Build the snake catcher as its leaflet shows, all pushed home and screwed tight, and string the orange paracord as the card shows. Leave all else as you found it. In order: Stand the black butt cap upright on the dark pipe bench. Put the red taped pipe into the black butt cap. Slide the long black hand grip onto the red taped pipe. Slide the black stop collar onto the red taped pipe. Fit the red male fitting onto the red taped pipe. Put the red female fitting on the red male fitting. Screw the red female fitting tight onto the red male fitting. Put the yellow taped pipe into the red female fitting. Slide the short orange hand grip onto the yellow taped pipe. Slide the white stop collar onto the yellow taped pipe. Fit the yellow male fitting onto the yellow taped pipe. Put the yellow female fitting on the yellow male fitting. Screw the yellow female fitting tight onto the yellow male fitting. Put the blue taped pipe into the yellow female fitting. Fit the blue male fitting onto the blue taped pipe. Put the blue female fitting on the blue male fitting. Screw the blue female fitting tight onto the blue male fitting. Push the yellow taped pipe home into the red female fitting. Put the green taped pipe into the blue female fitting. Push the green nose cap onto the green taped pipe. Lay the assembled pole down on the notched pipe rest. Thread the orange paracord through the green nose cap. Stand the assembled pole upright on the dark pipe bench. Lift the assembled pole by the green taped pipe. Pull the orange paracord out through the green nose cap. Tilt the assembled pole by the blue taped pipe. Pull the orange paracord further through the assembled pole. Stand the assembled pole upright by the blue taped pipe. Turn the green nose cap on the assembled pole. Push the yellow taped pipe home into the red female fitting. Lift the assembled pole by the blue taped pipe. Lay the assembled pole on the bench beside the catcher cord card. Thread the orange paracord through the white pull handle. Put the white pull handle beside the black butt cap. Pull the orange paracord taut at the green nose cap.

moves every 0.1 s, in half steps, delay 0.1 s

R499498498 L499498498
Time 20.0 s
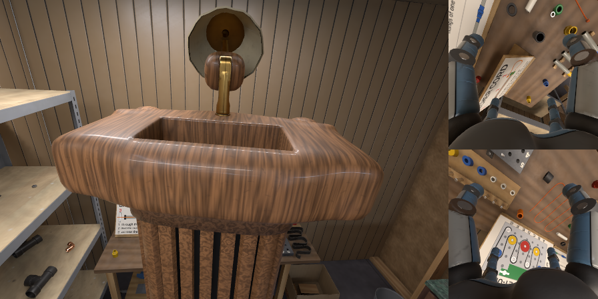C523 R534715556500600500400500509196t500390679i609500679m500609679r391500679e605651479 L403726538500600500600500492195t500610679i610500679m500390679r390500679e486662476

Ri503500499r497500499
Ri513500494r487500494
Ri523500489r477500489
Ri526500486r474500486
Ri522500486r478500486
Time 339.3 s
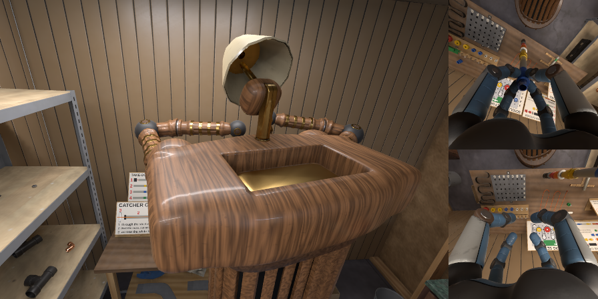C523 R561636518500600500424500565050t500465679i535500679m500535679r466500679e663576498 L520643488500600501481501402021t500520677i521500677m500479677r480500677e416579479

hold
L499500498
hold
hold
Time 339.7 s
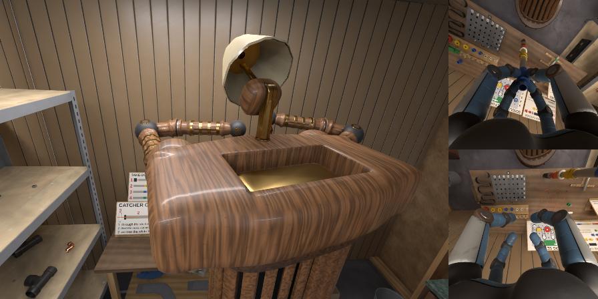C523 R561636518500600500424500565050t500465679i535500679m500535679r466500679e663576498 L520643488500600501481501402021t500520677i521500677m500479677r480500677e416579479

L498500495
R499500498t500502500i498500500m500498500r502500500 Lt500481489i472500482m500528482r528500482
R505512506500494500500t500504499i493500497m500494498r506500498 L496500495t500493497i490500495m500510495r510500495
R513526520500488500500t500502500i498500499m500498500r502500500 L496502495t500501500i501500500m500499500r499500500
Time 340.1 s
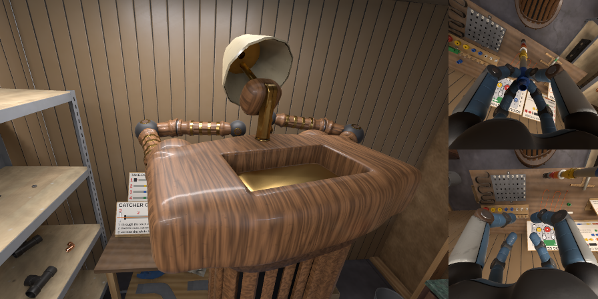C523 R562636518500600500424500565049t500466679i534500679m500534679r466500679e663576498 L520643488500600501481501402021t500520678i521500677m500479678r480500677e416579479

R525544537500480500500t500504498i493500497m500493497r507500497 Lm500499500r499500500
R534560551500474500500t500499501i502500501m500501501r498500501 L499502498498500501500t500502500i501500500m500499500r499500500
R537568558502470499500e516556491 Lt500502500i502500500m500499500r499500500
R540570561502470499500i504500502e513550490 L498498496t500506500i506500500m500495500r494500500
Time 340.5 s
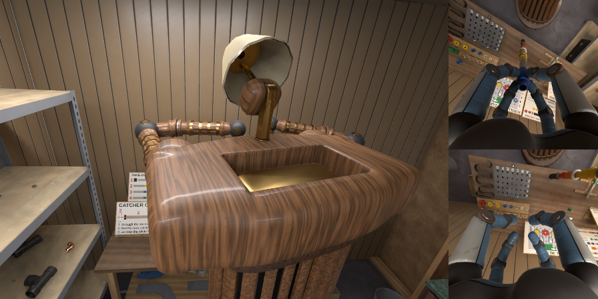C523 R568648528499600499414500551042t500468678i530500677m500530677r470500678e666586497 L520643488500600500481500402026t500523678i523500678m500477678r478500678e416579479

R540570561502468499500e511548491 L498482495t500513500i512500500m500488500r487500500
R538570562504468500500e509544490 L496462495t500510501
R538570562504468500500e504540494 L489438496i507500501m500492501r492500501
R540570561504468498500 L480422500m500497501
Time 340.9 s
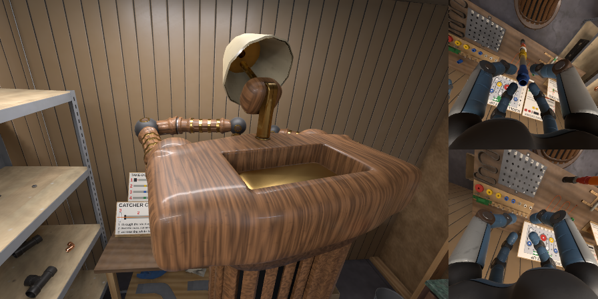C523 R577664542499600499404500528046t500467679i532500679m500532679r468500679e669597494 L519638488500600500481500402048t500534679i534500678m500467678r467500678e416577479

R540572561502468499500 L450436507
R539570564502468499500 L419458514e436492459
R537572564504468498500 L399482519e423506449
R537570563504468500500 L394494519e425508444
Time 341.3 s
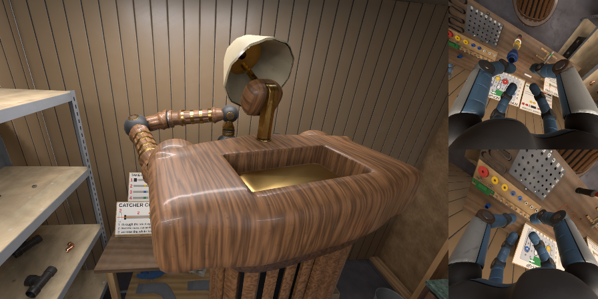C523 R587680557500600498400500504046t500467679i532500679m500532679r467500679e669605493 L507626491500600500481500402050t500535679i535500679m500465679r465500679e407572473

R538572562504468500500 L396500518e429484433
R541570563504470498500 L400500516e434480431
R543570562504470498500 L402502515e439504437
R542572565503468501500 L401508518e444524444
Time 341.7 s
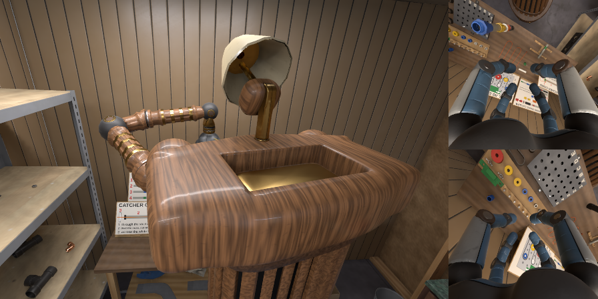C523 R597699573500600499403500476046t500467679i532500679m500532679r467500679e666614495 L481626496500600500481500402050t500535679i535500679m500465679r465500679e387572454

R540572565503468501500 L399514519e449528444
R539572564504468498500 L399518519e454528446
R539570564505468498500 L400518516e461520447
R539568564504468498500 L400516516e467486440
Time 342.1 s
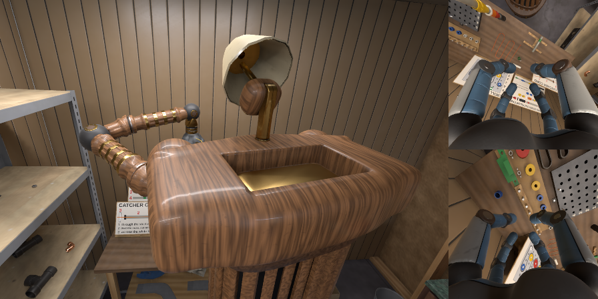C523 R606714586500600498410499456046t500467679i533500679m500532679r467500679e661619499 L462630501500600499481499402050t500535679i535500679m500465679r465500679e378576444

R541570563504468498500 L400516516e469486441
R541568563504468500500 L402516515e474506452
R538566562504470500500 L406518516e478516460
R535562559504472498500 L412516515
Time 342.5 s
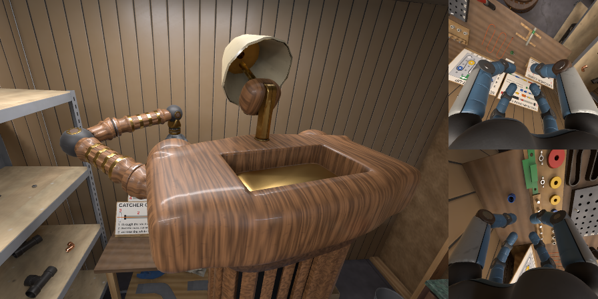C523 R615730600499600498424498435046t500467679i533500679m500532679r467500679e651626506 L440634505500600499481499402050t500535679i535500679m500465679r465500679e370576430

R525548546504478498500 L431512511
R515530528504486498500 L454508505
R508512514505494498500 L478502499
hold
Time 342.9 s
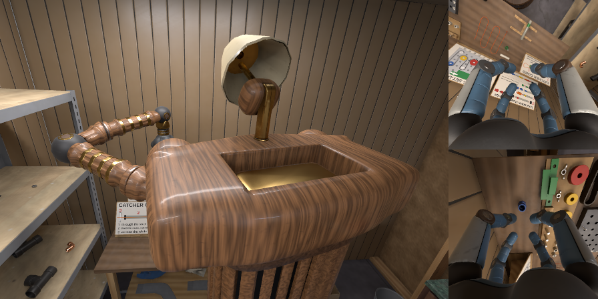C523 R620740609500600498434498425046t500467679i532500679m500532679r467500679e639632512 L426636508500600499481499402050t500535679i535500679m500465679r465500679e366580424

L502498495
hold
hold
hold
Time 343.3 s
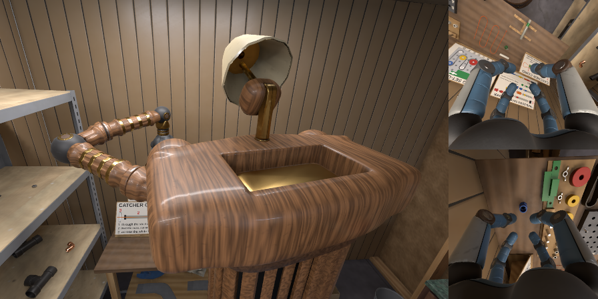C523 R621740609500600500434500425046t500467679i532500679m500532679r467500679e639633512 L427636508499600500481500402050t500535679i535500679m500465679r465500679e366580423

R497496499 L497500499
R497494499
L498500496
R498496496
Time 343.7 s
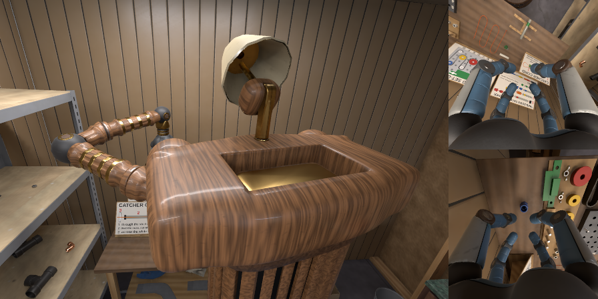C523 R620740610500600500434500425046t500467679i532500679m500532679r467500679e639633512 L426636508500600500481500402050t500535679i535500679m500465679r465500679e366580424

hold
R498498496
R498502496 L498504496
R498514496e484516509 L498514496e503516507
R498528496e484532509 L498530496e503530507
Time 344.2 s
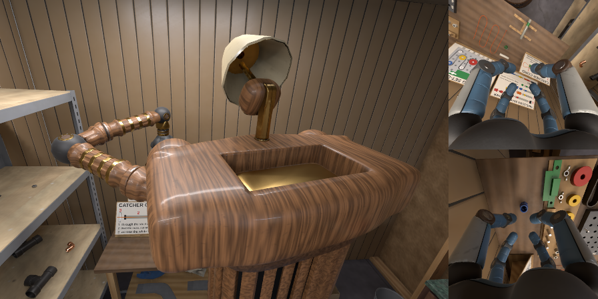C523 R620740609500600500434500425046t500467679i532500679m500532679r467500679e638633512 L426637508500600500481500402050t500535679i535500679m500465679r465500679e366580424

R498542496e482544508 L498544496e503544507
R498542496e482544508 L499544498e501544508
R498532496e486538508 L498536496e503538507
R499528498e488534508 L500530496e503534507
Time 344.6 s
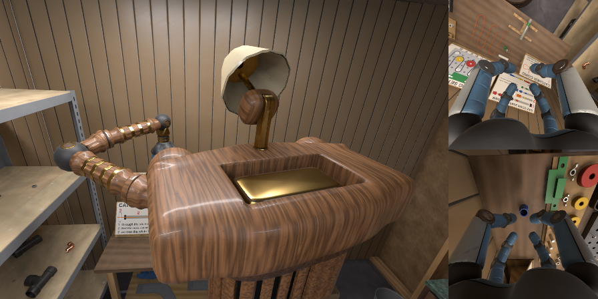C523 R620751610500600500434500425046t500467679i532500679m500532679r467500679e637642512 L426648509500600499481499402050t500535679i535500679m500465679r465500679e366590424

R500530496e488538508 L499532494e503538507
R500532496e488540508 L498534496e503538507
R498534496e488540508 L498536496e503540507
R498528496e490538507 L498530496e503538507
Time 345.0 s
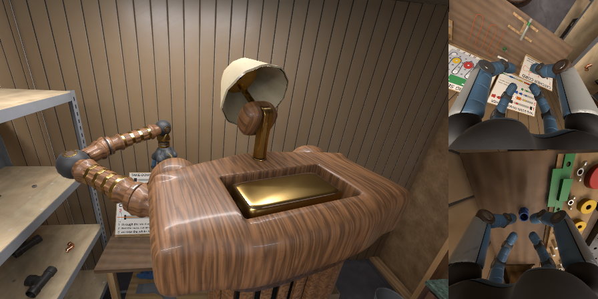C523 R620758609500600500434500425046t500467679i532500679m500532679r467500679e638648512 L426654508499600500481500402050t500535679i535500679m500465679r465500679e366596424

R498514496e492524506 L498516496e503524507
Re491512509
L500498496
hold
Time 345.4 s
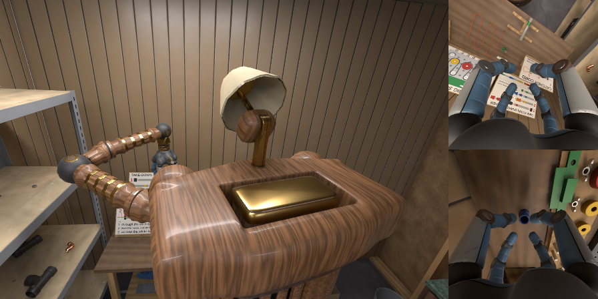C523 R620761609500600500434500425046t500467679i532500679m500532679r467500679e639653512 L426657508499600500481500402050t500535679i535500679m500465679r465500679e366601424

hold
R499510498t500502500i499500500m500499500r501500500
R499524498500498500500t500503499i496500499m500497499r503500499
R498538496t500506498i491500497m500492497r508500497
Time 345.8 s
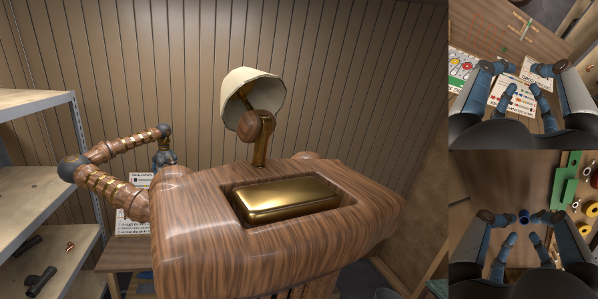C523 R620763609500600500434500424044t500468679i532500679m500532679r468500679e638654512 L426657508499600500481500402050t500535679i535500679m500465679r465500679e366601424

R499544494500500500500t500501500i499500500m499500500r501500500
R499540494t500499501i502500501m500502501
R500528496
R500512496m500502501r498500501
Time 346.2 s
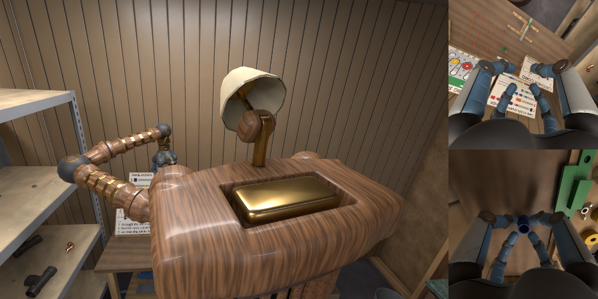C523 R621772609500600499435499424041t500470679i530500679m500530678r470500678e632659513 L426657508499600500481500402050t500535679i535500679m500465679r465500679e366601424

R500502496t500499500
hold
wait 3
R500496496
hold
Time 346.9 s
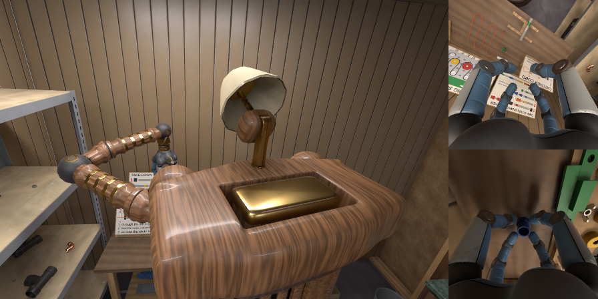C523 R621773609500600500435500424043t500468679i531500679m500531679r469500679e631661513 L426657508500600500481500402050t500535679i535500679m500465679r465500679e366601424

R500496496
R500496496
hold
R498496496t500503500i497500500m500498500r503500500
Rt500506500i495500500m500495500r505500500
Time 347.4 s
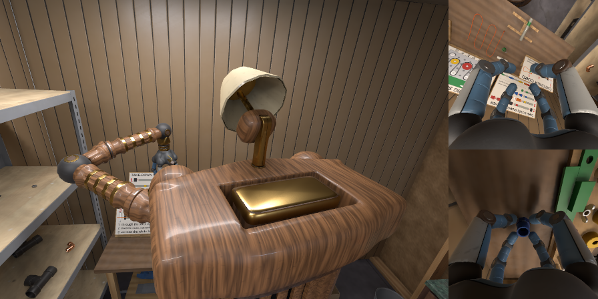C523 R621773609500600500435500424043t500469679i531500679m500531679r469500679e632661513 L426657508500600500481500402050t500535679i535500679m500465679r465500679e366601424

Ri495500500
Rt500506500i494500500m500495500r505500500
Rt500506500i494500500m500495500r505500500
Rt500506500i494500500m500495500r505500500
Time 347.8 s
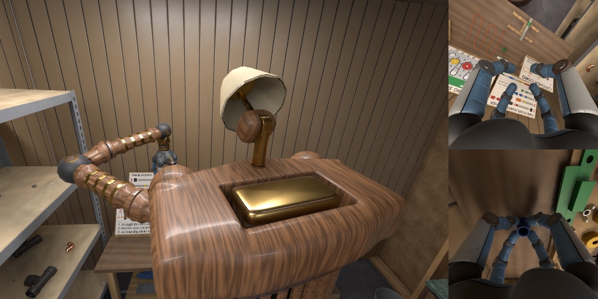C523 R621773609500600500435500424031t500476679i525500679m500526679r475500679e632661513 L426657508500600500481500402050t500535679i535500679m500465679r465500679e366601424

Rt500506500i494500500m500495500r505500500
Rt500502499i498500499m500499499r501500499
Rt500506496i491500495m500491495r509500495
Rt500511493i484500490m500484491r516500491
Rt500515491i479500487m500479488r521500488
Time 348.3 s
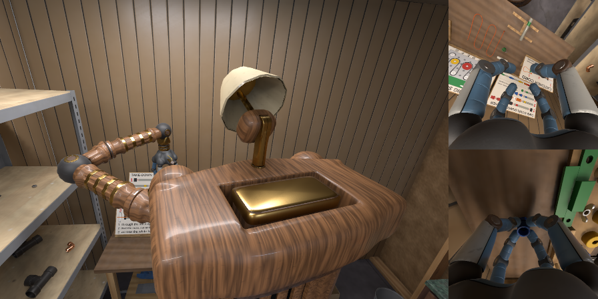C523 R621773609500600500435500424025t500479679i521500679m500523679r477500679e632661513 L426657508500600500481500402050t500535679i535500679m500465679r465500679e366601424

R498496496
Rt500513493i481500489
hold
hold
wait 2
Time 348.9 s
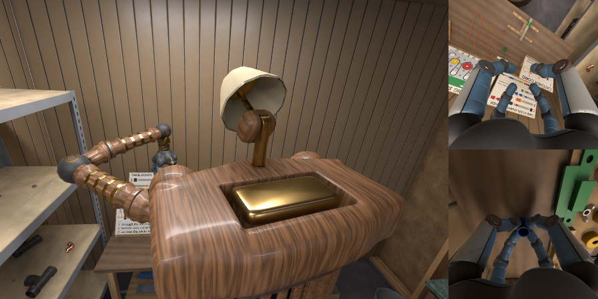C523 R621773609500600500435500424022t500480678i520500678m500522678r478500678e632661513 L426657508500600500481500402050t500535679i535500679m500465679r465500679e366601424

hold
R498478496 L508494492503502492500t500504500i504500500m500496500r496500500
R500456496e516474502 L518490486507506482500
R500428496e529458500 L531484475510508469500
R497406493501498502500e537454499 L542478471514510459500
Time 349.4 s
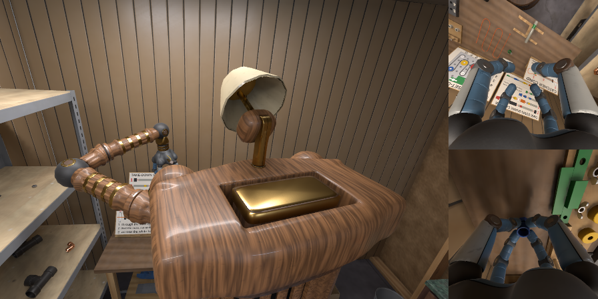C523 R621767609500600500435500424022t500480678i520500678m500522678r478500678e635658512 L430656507509600503478505403056t500538679i538500679m500462679r462500679e365603421

R489396485501492502500e541450495 L546476471516512453500
R481396473498486501500 L548476470517514451500
R472402462498478501500 L551476471517514449500
R464410453498472501500 L551478473517514449500e503612463
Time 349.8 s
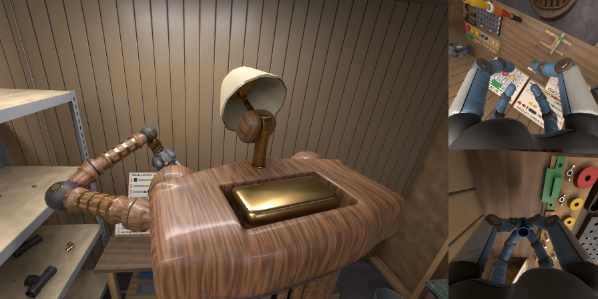C523 R618745605500600501441501419022t500480678i520500678m500522678r478500678e647646509 L442650501543589512474525407058t500538679i539500679m500461679r461500679e361621410

R458416444498468501500 L553478472517514449500e511614466
R453420440498466501500 L552478470517514449500e521620473
R452422436496464502500e526456489 L555478471517514449500e532628479
R452422436496462502500e520454491 L555478471517514449500e543630483
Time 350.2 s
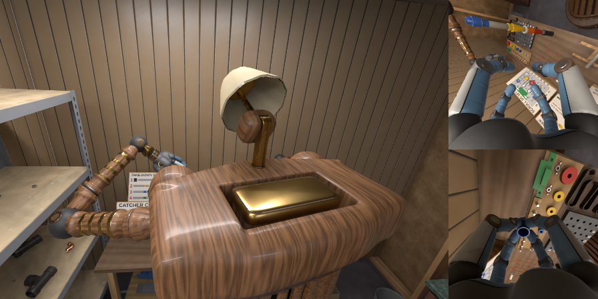C523 R609727593500600501462501407022t500480678i520500678m500522678r478500678e658636503 L455645495574565516478546414058t500538679i539500679m500461679r461500679e363646402

R453422438498462501500e516458491 L555478471518514448500e553628487
R451424439498464501500e514460492 L556480473517514449500
R450424437496464502500e507462497 L562484472517514449500
R453422438496464502500e505460498 L572492475517512451500
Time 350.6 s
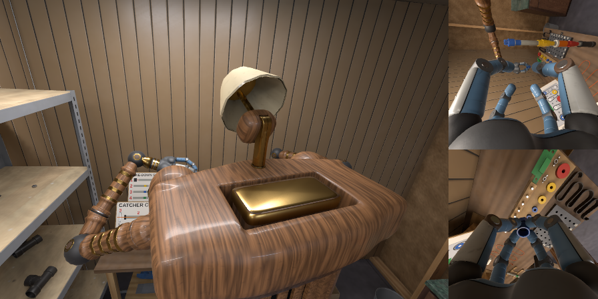C523 R598710579501600501490501401022t500480678i520500678m500522678r478500678e664625499 L468639489594530513491562422058t500538679i539500679m500461679r461500679e373673398

R453422438498462501500e504456498 L585508480514512459500
R452422436498462501500 L596526485510510467500
R453422438496464502500 L593538493506504480500
R453422438496464502500 L583542500e559542504
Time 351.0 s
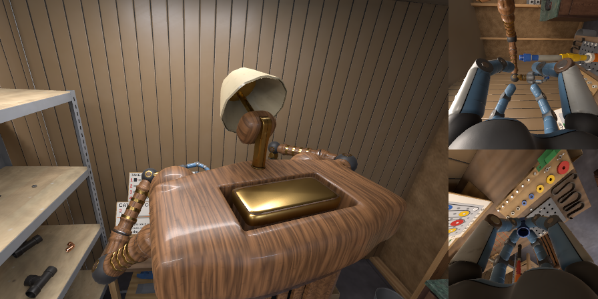C523 R588694566500600501518501402022t500480678i520500678m500522678r478500678e666616497 L488641486600501507505570429058t500538679i539500679m500461679r461500679e394699398

R450422437498464501500 L572536501e533518510
R449422435498464501500 L564528500e522512514
R449422435498462501500 L553518501
R448420438498462501500e485464511 L547510501
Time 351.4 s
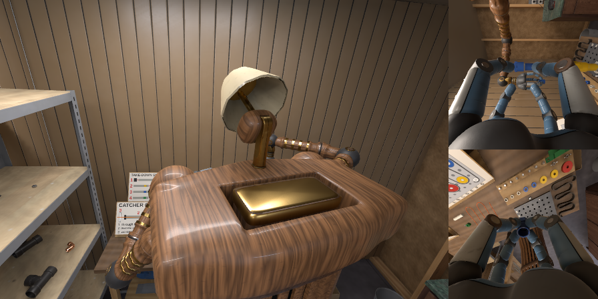C523 R576675550500600501547501412022t500480678i520500678m500522678r478500678e666605497 L505649487600499507506571429058t500538679i539500679m500461679r461500679e405707400

R450422437498464501500e480460513 L544504500
R450422437498464501500e478460514 L542500501
R450422437498462501500e476462515 L539500500
R450422437498462501500e471466519 L532500499
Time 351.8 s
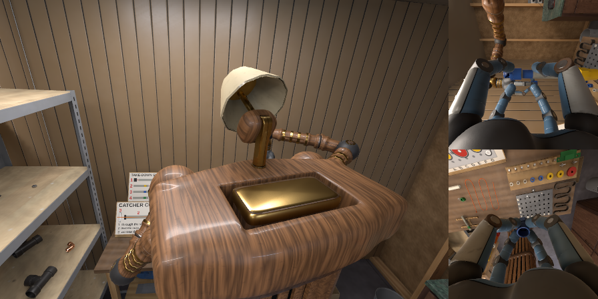C523 R567660539500600501567501426022t500480678i520500678m500522678r478500678e663597498 L514649487600500507505571429058t500538679i539500679m500461679r461500679e407707403

R450422437498464501500e468466521 L516498497500500500500
R447422436498464501500e464464523
R449420435498462501500e460464522
R449420435498462501500e456464524
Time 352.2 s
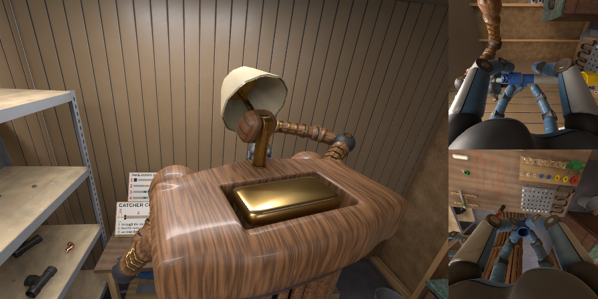C523 R556644525500600501585501447022t500480678i520500678m500522678r478500678e658588501 L518649488600500507505570429058t500538679i539500679m500461679r461500679e408707406

R449424435497464499500e451466528
R447426434497462499500e446466531
R444434429496462502500e441470531
R439444422496462502500i481501490m499480489r520499489e437468530
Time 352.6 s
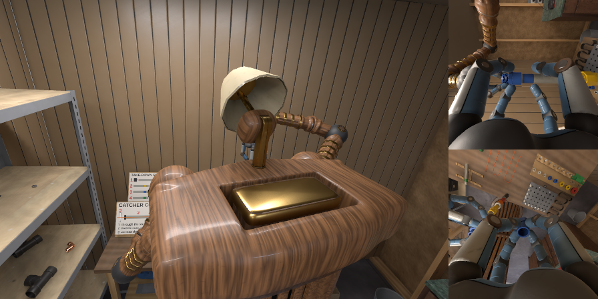C523 R545628511500600501596500474022t500480678i520500678m500522678r478500678e648580505 L518649488600500507505570429058t500538679i539500679m500461679r461500679e408707406

R435462417498460501500e428472534
R434478416498462501500e418488543
R437494418498464501500e406522559
R443506427498468501500e407530557
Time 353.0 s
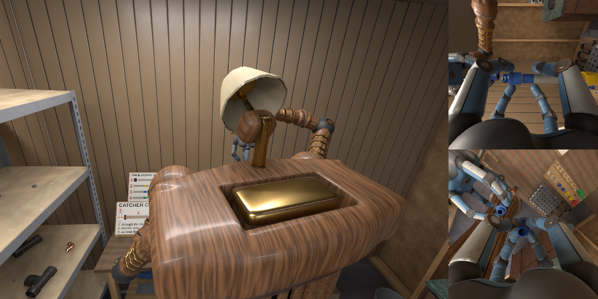C523 R532621494500600501600500502022t500480678i520501678m500522678r478500678e633573512 L518649487600500507505570429058t500538679i539500679m500461679r461500679e408707406

R459516448498478501500e437518535
R480520470498488501500e470510516 L501500497
R493514485
hold
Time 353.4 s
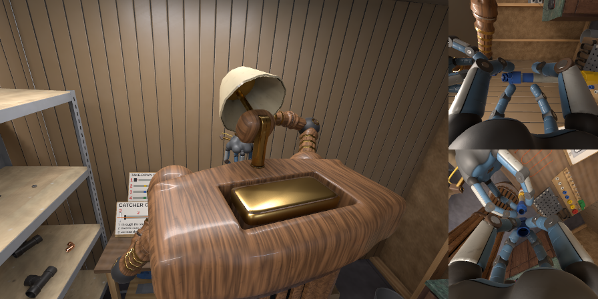C523 R524625485500600501599499516022t500480678i520501678m500522678r478500678e618576521 L517649488600500507505570429058t500538679i539500679m500461679r461500679e408707406

R503498497
R501498497
hold
hold
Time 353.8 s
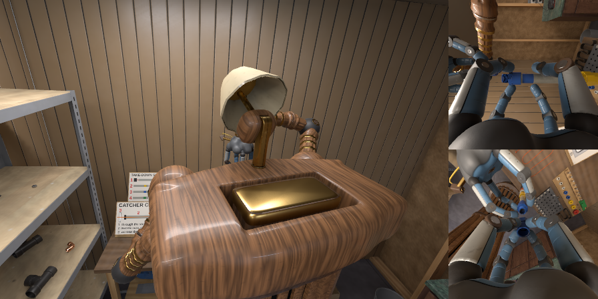C523 R524625485500600500599500516022t500480678i520501678m500522678r478500678e619577521 L518649488600500507505570429058t500538679i539500679m500461679r461500679e408707406

L501498497
R501500497i481499490r521501489 L503498497
hold
R501500497
hold
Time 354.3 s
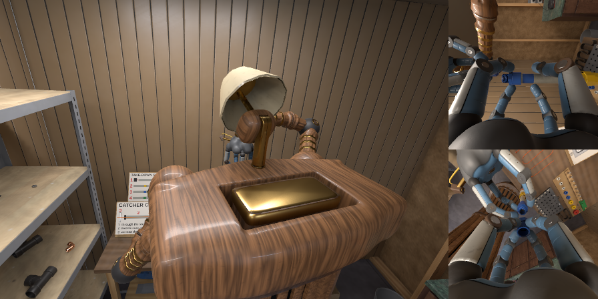C523 R524625485500600500599500516022t500480678i520500679m500522678r478500678e619577521 L518649488600500507505570429058t500538679i539500679m500461679r461500679e408707406

hold
R498500496
R496502500
R492502501
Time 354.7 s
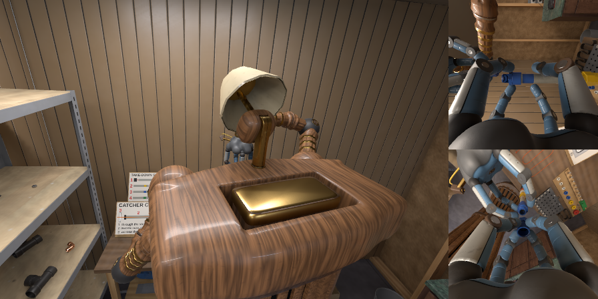C523 R524626485500600500599500516022t500480678i520500679m500522678r479500678e619577521 L518649488600500507505570429058t500538679i539500679m500461679r461500679e408707406

R490502502
R490502502
R492502501
R492502501
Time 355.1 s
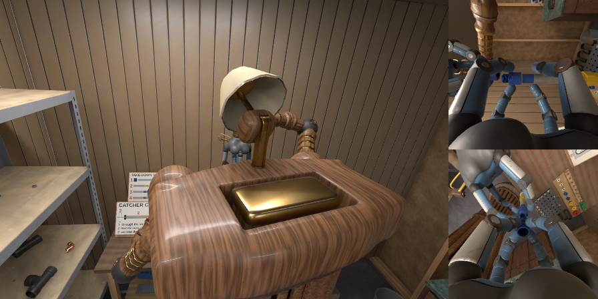C523 R522626486500600500599500516022t500480678i520500679m500522678r479500678e617578522 L518649488600500507505570429058t500538679i539500679m500461679r461500679e408707406

R492502501
R492504501t499513493i481501489r520499488
R493504503
R495504502
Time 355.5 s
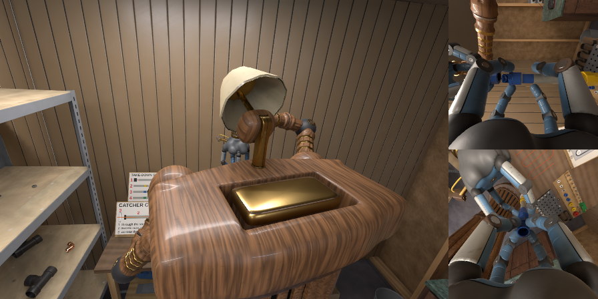C523 R520627487500600500599500516022t500480678i520500679m500522678r479500678e615578523 L518649488600500507505570429058t500538679i539500679m500461679r461500679e408707406

R497506499
R498508496e501504502
R500510496e503504501
R503510497e503506501
